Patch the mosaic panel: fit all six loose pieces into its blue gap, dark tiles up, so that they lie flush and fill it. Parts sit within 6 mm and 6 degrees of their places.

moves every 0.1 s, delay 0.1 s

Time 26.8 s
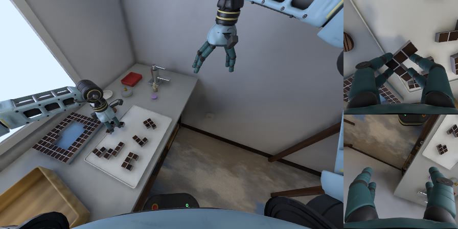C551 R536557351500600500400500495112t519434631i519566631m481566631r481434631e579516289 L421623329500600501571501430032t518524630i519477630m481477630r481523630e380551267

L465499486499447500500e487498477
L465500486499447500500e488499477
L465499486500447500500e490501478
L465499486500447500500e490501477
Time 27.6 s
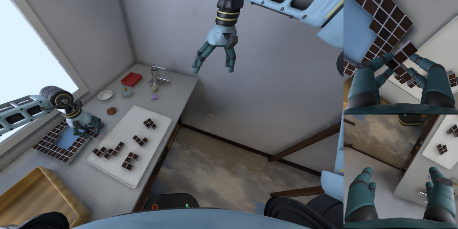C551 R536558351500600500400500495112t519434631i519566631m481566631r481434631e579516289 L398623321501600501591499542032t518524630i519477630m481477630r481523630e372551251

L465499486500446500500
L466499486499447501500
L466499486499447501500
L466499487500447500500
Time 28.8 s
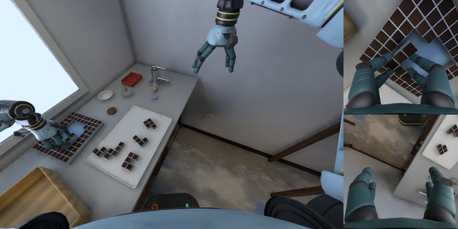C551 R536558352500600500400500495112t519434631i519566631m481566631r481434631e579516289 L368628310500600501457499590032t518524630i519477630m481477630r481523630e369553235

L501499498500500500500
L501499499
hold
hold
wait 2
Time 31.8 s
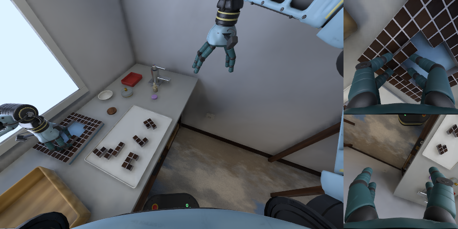C551 R536558352500600500400500495112t519434631i519566631m481566631r481434631e579516289 L368630309500600500454500589032t518525630i519476630m481477630r481524630e369553235

Lt500502500i500498500m500498500r500502500
Lt500504500i500496500m500496500r500504500
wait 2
Li500498500m500498500r500502500
Lt500501500m500497500r500502500
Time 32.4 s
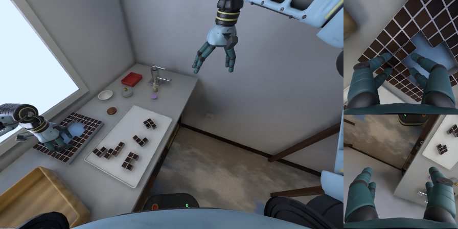C551 R536558352500600500400500495112t519434631i519566631m481566631r481434631e579516289 L368630309500600500454500589040t518528630i519472631m481473631r481528630e369553235

L501496499i500498500
L501489499
L501483499t500501501r500501501
L501482499
L501486499m500499501
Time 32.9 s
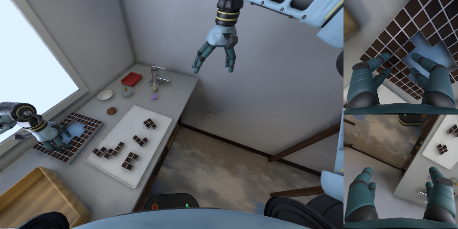C551 R536558352500600500400500495112t519434631i519566631m481566631r481434631e579516289 L368628309500600500454500589043t518530631i519470631m481470630r481529631e369553235

L501491500
hold
hold
L501499499
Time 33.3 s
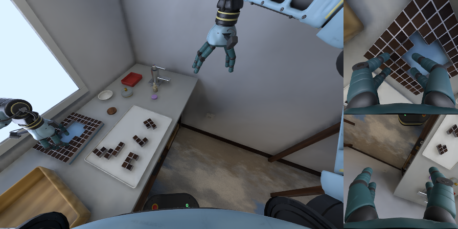C551 R536558352500600500400500495112t519434631i519566631m481566631r481434631e579516289 L368624309500600500454500589044t518530631i519470631m481469631r481530631e369553234

hold
L502499499t500504500i500495501m500496500r500505500
L511494498t500507500i500493501m500494500r500507500
L524489497500501500500
L544489495i500496500
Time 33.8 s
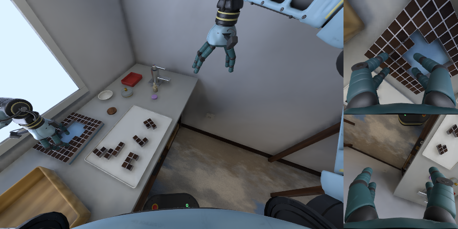C551 R536558352500600500400500495112t519434631i519566631m481566631r481434631e579516289 L371623309500600500454500589055t518536631i519465631m481465631r481535631e369552234

L561492493500502500500
L572496492500502500500
L578499491500502499500
L579499491500502499500
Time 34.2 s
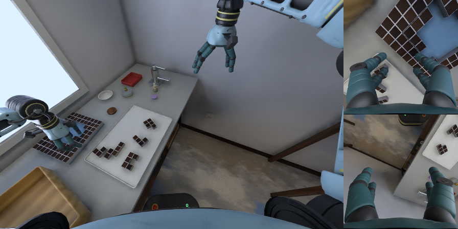C551 R536558352500600500400500495112t519434631i519566631m481566631r481434631e579516289 L389621307499600500456500590058t518537631i519463631m481464631r481537631e369552234

Re499501501 L580500491500503499500e504498529
L578506491e506498537
L574512491500502499500e510499543
L558521492500502499500e510502538
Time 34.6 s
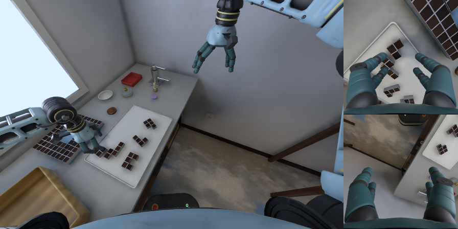C551 R536558352500600500400500495112t519434631i519566631m481566631r481434631e579516289 L415622304499600500458500591058t518537631i519463631m481464631r481537631e370552242

L539526494
L521522496
hold
hold
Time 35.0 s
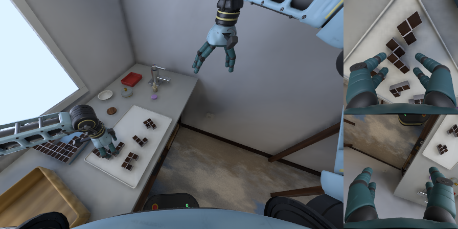C551 R536558351500600500400500495112t519434631i519566631m481566631r481434631e579516289 L427630303499600500460500591058t518537631i519463631m481464631r481537631e373553253

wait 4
L500500500
hold
hold
hold
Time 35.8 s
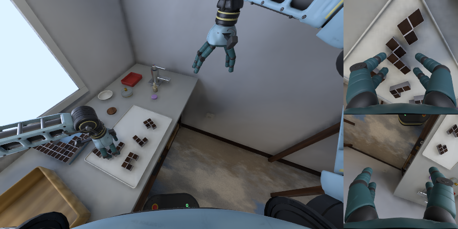C551 R536558352500600500400500495112t519434631i519566631m481566631r481434631e579516289 L427630303500600500460500591058t518537631i519463631m481464631r481537631e373554253

L501505499
L502511499500499500500
L502515499
L502514499
L501509499
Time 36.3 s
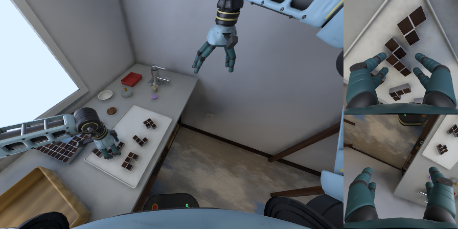C551 R536558352500600500400500495112t519434631i519566631m481566631r481434631e579516289 L428633303500600500459500591058t518537631i519463631m481464631r481537631e374554254

hold
hold
hold
hold
Lt501488500i500512500m500512500r500488500
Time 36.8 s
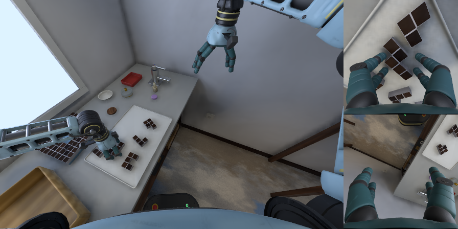C551 R536558352500600500400500495112t519434631i519566631m481566631r481434631e579516289 L428636303500600500459500591058t518537631i519463631m481464631r481537631e374555255

hold
Lt500488500i500512500m500512500r500488500
Lt500488500i500513500m500513500r500487500
Lt500498499i500503499m500503499r500497499
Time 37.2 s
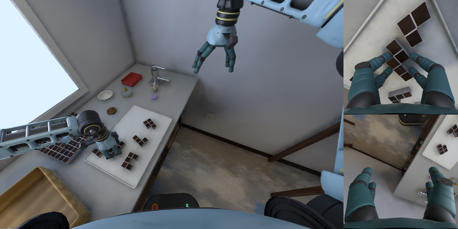C551 R536558352500600500400500495112t519434631i519566631m481566631r481434631e579516289 L428636303500600500459500591033t519524632i519475632m481476632r481524632e374555255

Lt500496498i500507497m500507497r500493497
Lt500493496i500512495m500512495r500489495
hold
L500491499500501500500i500509498m500510497r500492498
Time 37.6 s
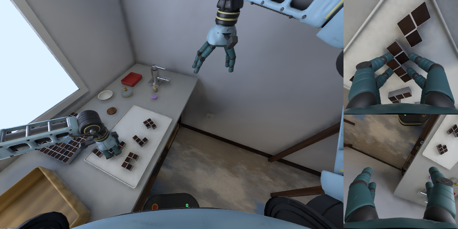C551 R536558352500600500400500495112t519434631i519566631m481566631r481434631e579516289 L428636303500600500459500591029t519523630i519478630m481478630r481521630e374555255

L499477499500503500500i500508498m500510497
L493467501501512500500
L483465504501526500500
L475473506500540500500t500493498i500510497m500512496r500491497
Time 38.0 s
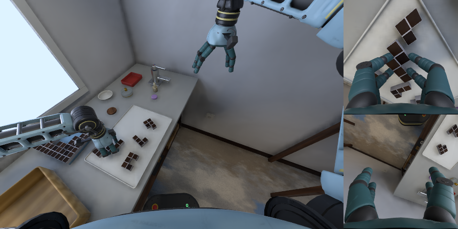C551 R536558351500600500400500495112t519434631i519566631m481566631r481434631e579516289 L427629303500600501466500594028t519522630i519478630m481478630r481521630e373554253

L470483508500547500500t500491498i500512496m500514495r500489496
L468493509500550501500t500490497i500514495m500516494r500487495
L468497509500551501500r500487496
L468499508500552501500i500513496r500488496
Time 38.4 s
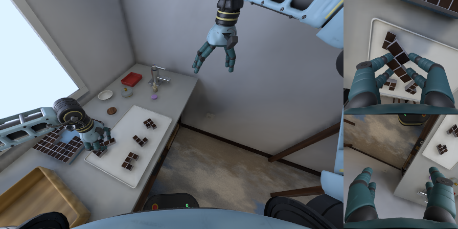C551 R536558352500600500400500495112t519434631i519566631m481566631r481434631e579516289 L416623307500600500524500597027t519522630i519479630m481479630r481520630e371552246

L468499508500552501500
L468499508500552501500
L468499508501552500500
L468499508501552500500
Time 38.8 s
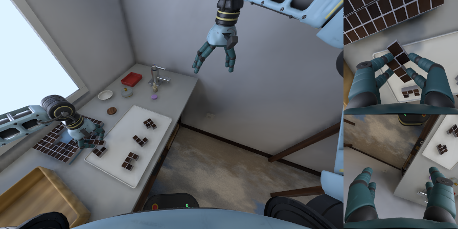C551 R536558352500600500400500495112t519434631i519566631m481566631r481434631e579516289 L406623309500600500569500572027t519522630i519479630m481479630r481520630e370553244

L468499508501551500500
L468499508500551501500
Re499501501 L468499508500551501500e500496500
L468499508500552501500
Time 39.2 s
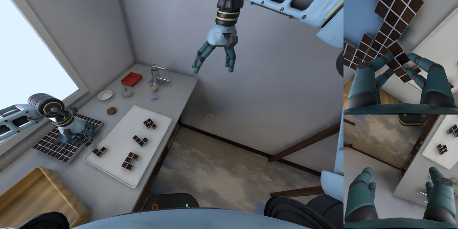C551 R536557352500600500400500495112t519434631i519566631m481566631r481434631e579516289 L395623312501600500598499522027t519522630i519479630m481479630r481520630e370553241

L468498509501552501500
L468498508501552501500
L468499508501552501500
L468499508500551501500
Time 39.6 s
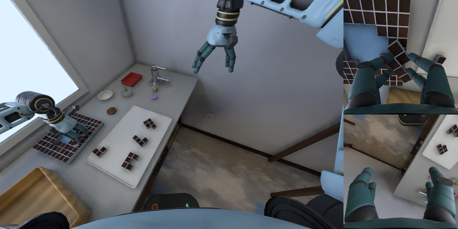C551 R536558351500600500400500495112t519434631i519566631m481566631r481434631e579516289 L383623316500600500590500457027t519522630i519479630m481479630r481520630e370552241

L469500508500551501500
L473503507500545500500
L479510506500535500500
L487513503500523501500
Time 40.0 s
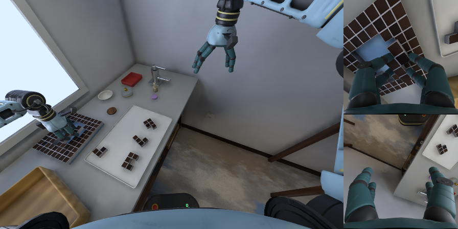C551 R536558352500600500400500495112t519434631i519566631m481566631r481434631e579516289 L373625318501600500557500418027t519522630i519479630m481479630r481520630e370552244

L494510501501512501500
hold
hold
hold
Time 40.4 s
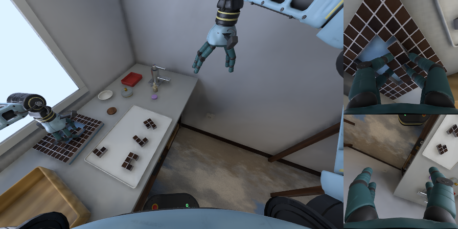C551 R536558351500600500400500495112t519434631i519566631m481566631r481434631e579516289 L372628319500600500548500412027t519522630i519479630m481479630r481520630e371553244

L501499499500500500500
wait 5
L502498499
hold
hold
hold
hold
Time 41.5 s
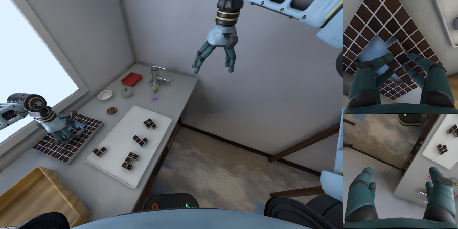C551 R536558351500600500400500495112t519434631i519566631m481566631r481434631e579516289 L372628319500600500548500412027t519522630i519479630m481479630r481520630e371553244

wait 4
L502500502500494500500
L503501505500489500500
L503501505500489500500
L503501503
L502501501
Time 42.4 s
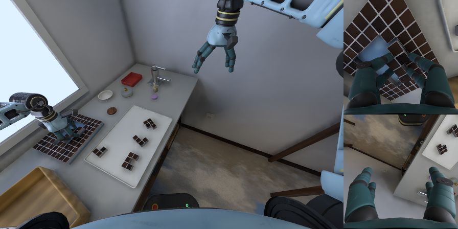C551 R536558352500600500400500495112t519434631i519566631m481566631r481434631e579516289 L372628320500600500555500417027t519522630i519479630m481479630r481520630e371553246

L501502499
L501503499
L501503499
L501503498
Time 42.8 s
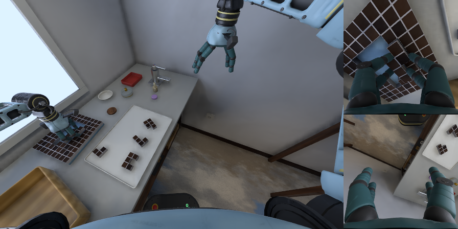C551 R536558351500600500400500495112t519434631i519566631m481566631r481434631e579516289 L372629321500600500557500418027t519522630i519479630m481479630r481520630e371553246

L502502497
hold
hold
hold
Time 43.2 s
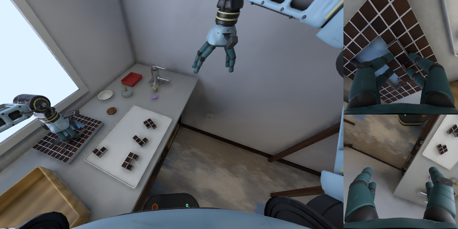C551 R536558351500600500400500495112t519434631i519566631m481566631r481434631e579516289 L373630320500600500557500418027t519522630i519479630m481479630r481520630e371553246

Lm500517494r500489497
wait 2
Lt500495498i500506498m500509497r500494498
Lt500499500i500499500m500499500r500500499
Lt500502500i500498500m500498500r500502500
Lt500504500i500496500m500496500r500504500
Lt500511500i500490500m500489500r500512500
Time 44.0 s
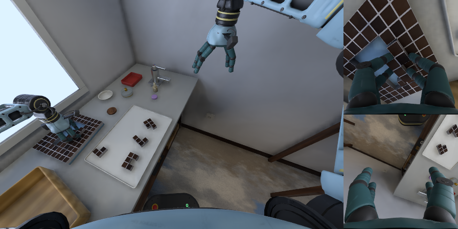C551 R536558351500600500400500495112t519434631i519566631m481566631r481434631e579516289 L373630320500600500557500418030t519523630i519477630m481477630r481521630e371553246

Lt500511501i500488501m500488500r500512501
Lt500507501i500491501m500491501
Lm500496501
hold
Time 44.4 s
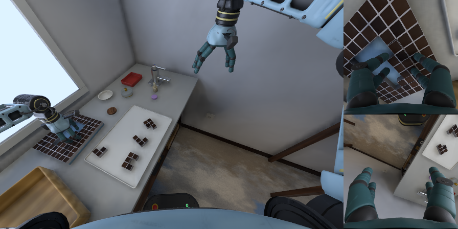C551 R536558351500600500400500495112t519434631i519566631m481566631r481434631e579516289 L373630320500600500557500418051t519534631i519467631m481466631r481532631e371553246

hold
L501495499
L501488499r500501500
L501483499
L501482498
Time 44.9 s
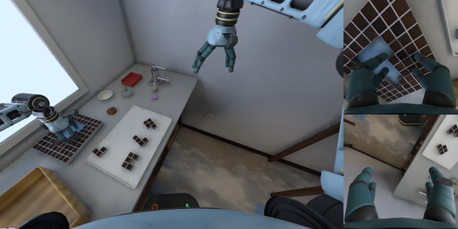C551 R536558351500600500400500495112t519434631i519566631m481566631r481434631e579516289 L373628320500600500557500418052t519534631i519466631m481465631r481534631e371553245

L501486499
hold
hold
L501498499
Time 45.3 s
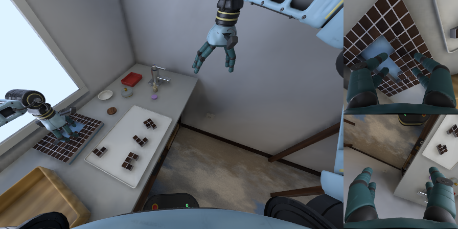C551 R536558352500600500400500495112t519434631i519566631m481566631r481434631e579516289 L373624320500600500557500418053t519534631i519466631m481465631r481534631e371552245

hold
hold
L514493492500504501500t500499500i500502500m500502499r500498500
L529488484500509501500t500494499i500509499m500509498r500491499
L550489473500515500500t500498500i500502500m500502500r500498500
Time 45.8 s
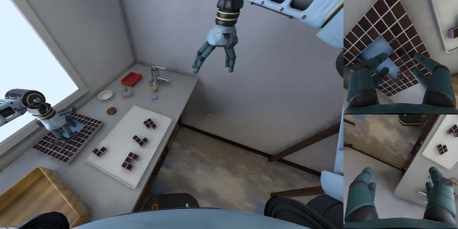C551 R536558351500600500400500495112t519434631i519566631m481566631r481434631e579516289 L376623318500600500554500416049t519533631i519468631m481467631r481532631e370552243

L566494465500520500500t500493499i500510499m500510499r500490499
L575502460500523500500t500500501i500500501m500500501r500500501
L576509460500524499500t500495500i500508499m500508499r500492499
L561520467499519499500t500501501i500497501m500498501r500503501
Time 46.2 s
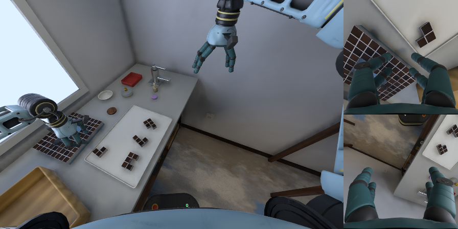C551 R536558352500600500400500495112t519434631i519566631m481566631r481434631e579516289 L395622309499600501536501407040t519529631i519473631m481472631r481527631e369552238

L543527477499514499500i500497500
L524523487
hold
L504504497r500501500
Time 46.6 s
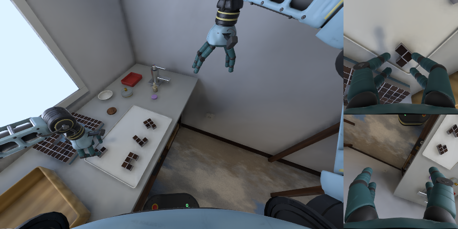C551 R536558352500600500400500495112t519434631i519566631m481566631r481434631e579516289 L408630301499600500521501402042t519529631i519471631m481471631r481529631e369554238

hold
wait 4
L500500500
hold
hold
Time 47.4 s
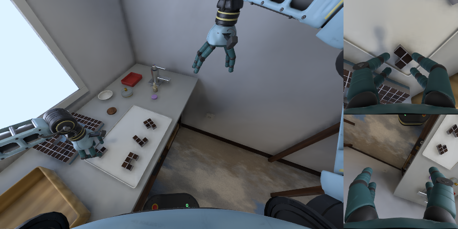C551 R536558352500600500400500495112t519434631i519566631m481566631r481434631e579516289 L409630301500600500521500402043t519529631i519470631m481471631r481530631e369554239

hold
L502502500500498500500
L503505500500496500500
L503508500
L502510500
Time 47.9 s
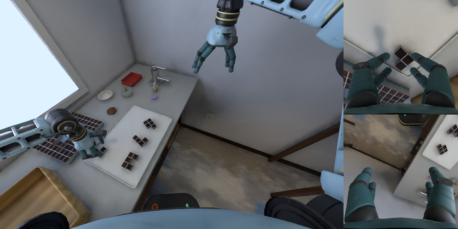C551 R536558352500600500400500495112t519434631i519566631m481566631r481434631e579516289 L409632301500600500523500403043t519529631i519470631m481471631r481530631e370554240

L501511499
L500510499
hold
L501503499
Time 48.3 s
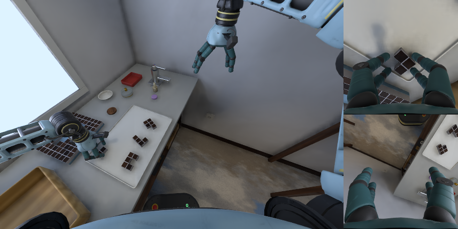C551 R536558352500600500400500495112t519434631i519566631m481566631r481434631e579516289 L409635301500600500524500403043t519529631i519470631m481471631r481530631e370555241

hold
L501500499
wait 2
Lt500489500i500512500m500511500r500488500
Lt500496499i500505500m500506499r500494499
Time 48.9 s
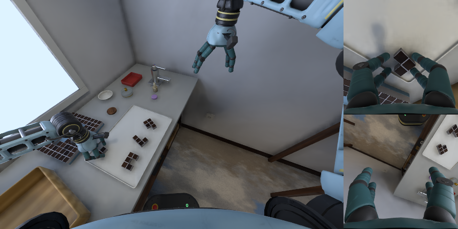C551 R536558352500600500400500495112t519434631i519566631m481566631r481434631e579516289 L409636301500600500524500403039t519528632i519472631m481473632r481528631e370555241

Lt500491498i500512498m500514497r500487497
Lt500487496i500519494m500520493r500481494
L500490499500498500500t500486496i500520493m500520493r500480493
L498474500500496500500
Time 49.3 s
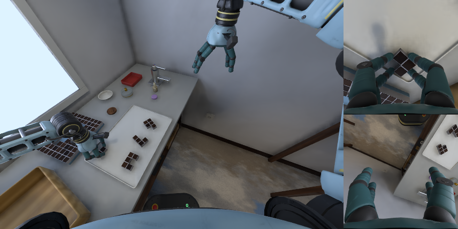C551 R536558352500600500400500495112t519434631i519566631m481566631r481434631e579516289 L409636301500600500524500403027t519521630i519478631m481479631r481522631e370555241

L492464501500485500500
L484466503500470500500
L477475504500456500500
L472486505500448500500
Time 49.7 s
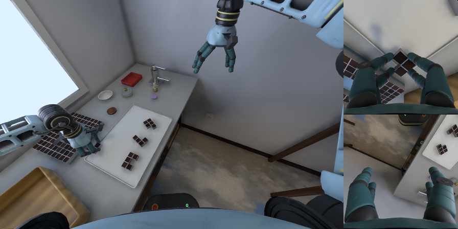C551 R536558352500600500400500495112t519434631i519566631m481566631r481434631e579516289 L405625302500600500550500413026t519521630i519478631m481479631r481522631e369553237

L471493506500446500500
L471498506500445500500
L471499506500445500500
L471499505500445500500
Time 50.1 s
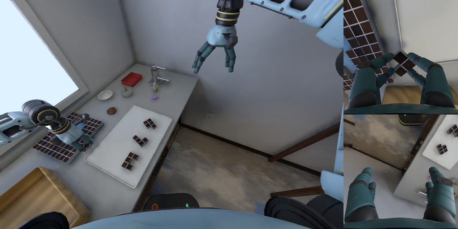C551 R536558352500600500400500495112t519434631i519566631m481566631r481434631e579516289 L396623304501600500588500452026t519521630i519478631m481479631r481522631e369553234

L471499505500445501500
L471499505500445501500
L471499506500445501500
L471499506500445500500
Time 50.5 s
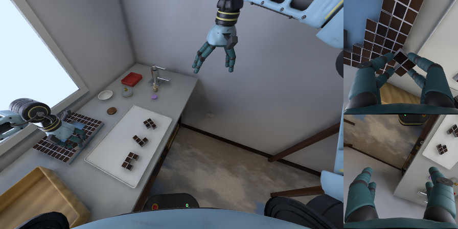C551 R536558352500600500400500495112t519434631i519566631m481566631r481434631e579516289 L386623307500600500599500513026t519521630i519478631m481479631r481522631e369553234

L471499506501445500500
L471499505500445500500
L471499505500445501500
L471499506500445501500
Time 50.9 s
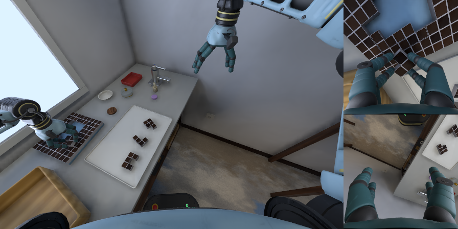C551 R536558352500600500400500495112t519434631i519566631m481566631r481434631e579516289 L375624309501600500566500575026t519521630i519478631m481479631r481522631e369553234

L472499506500445501500
L472499506500445501500
L472499506500445500500
L471499505500445500500
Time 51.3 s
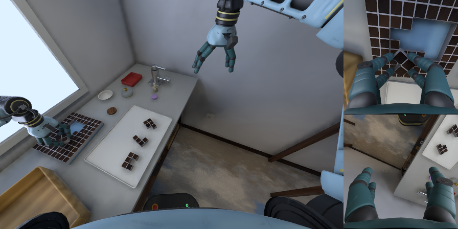C551 R536558352500600500400500495112t519434631i519566631m481566631r481434631e579516289 L367624311500600500517500599026t519521630i519478631m481479631r481522631e369553236

L474503505500451501500
L480511503500461501500e501500511
L487514502500474501500e501500509
Le500500506
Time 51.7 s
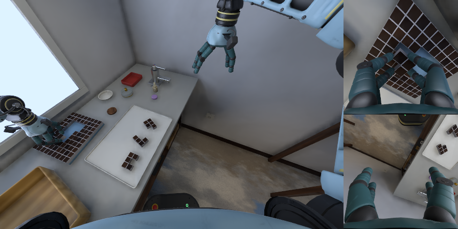C551 R536558352500600500400500495112t519434631i519566631m481566631r481434631e579516289 L358626313501600500464501593026t519521630i519478631m481479631r481522631e370554238

hold
hold
L501499499
hold
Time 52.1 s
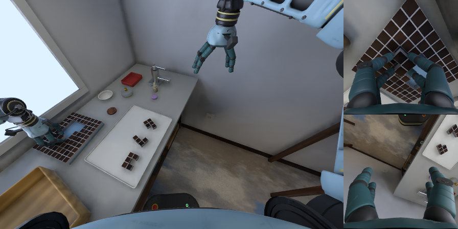C551 R536558352500600500400500495112t519434631i519566631m481566631r481434631e579516289 L357628313500600500457500590026t519521630i519478631m481479631r481522631e370554240

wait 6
L501500499500501500500
L500501499499503499500
L500502498
L501502499
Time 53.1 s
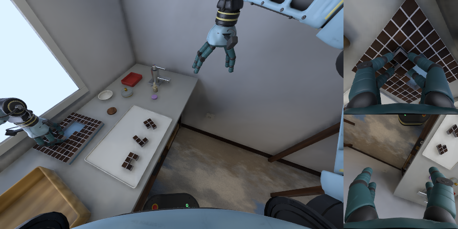C551 R536558352500600500400500495112t519434631i519566631m481566631r481434631e579516289 L357628313500600499458501591026t519521630i519478631m481479631r481522631e370554240

L501503499
L501503499
L501503499
L501502499
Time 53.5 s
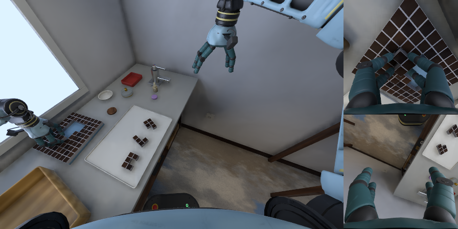C551 R536558352500600500400500495112t519434631i519566631m481566631r481434631e579516289 L357630313501600499460502591026t519521630i519478631m481479631r481522631e370554241

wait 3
Lt499492498i501514495m501514496r501486496
Lt500497500i500505499m500505499r500495499
Lt500501500i500499500m500499500r500501500
Lt500503500i500497500m500497500r500503500
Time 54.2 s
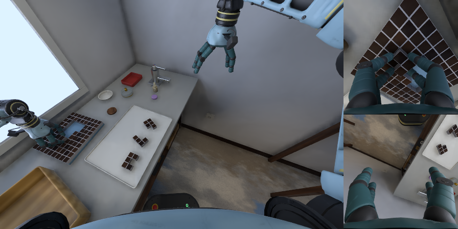C551 R536558352500600500400500495112t519434631i519566631m481566631r481434631e579516289 L357630313501600499460502591028t519522631i519478631m481478631r481522631e370554241

L500499499t500504500i500496500m500496500r500504500
hold
hold
hold
